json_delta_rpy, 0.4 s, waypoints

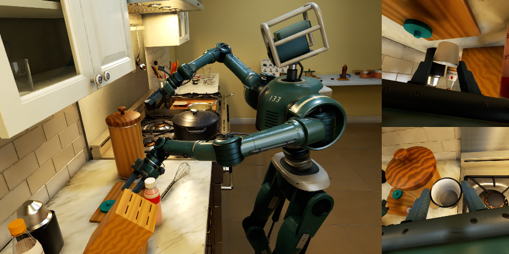R 583 -260 1238, 82 0 -57, 0 -100 0, 57. L 692 120 1009, 70 41 -58, -51 86 -1, 46. Base. Camera 549 923 1565, -11 -92 -38, -99 15 -6

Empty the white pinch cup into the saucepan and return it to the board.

{"right": {"position": {"x": -0.1, "y": 0.1, "z": 0.1}, "grip": 0.48}, "left": {"position": {"x": 5.1, "y": 0.7, "z": -42.4}, "rotation": {"roll": -0.1, "pitch": -0.1, "yaw": -0.2}, "grip": 0.38}, "base": {"forward": 0.0, "left": -0.1, "turn_left": 0.0}}
